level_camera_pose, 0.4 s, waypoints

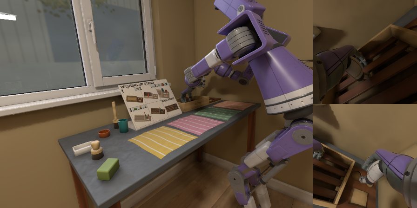R 407 166 1415, 0 100 -1, -52 1 85, 28, tips 14 26 125, 21 68 125, 4 68 125, -13 69 122. L 248 286 1313, -2 100 2, 58 3 -81, 25, tips 15 -25 124, 21 -67 125, 4 -64 125, -12 -66 122. Base. Camera 329, -2 21 98, 100 8 0
R602542604500600499448501585028t500500500i500500500m500500500r500500500 L562572578498600502558503419025t500500500i500500500m500500500r500500500 B500500500

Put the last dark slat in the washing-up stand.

R601542604500600499447501585028i500499500m500499500 L562571578498600503557503418027t500499500m500495501r500501500
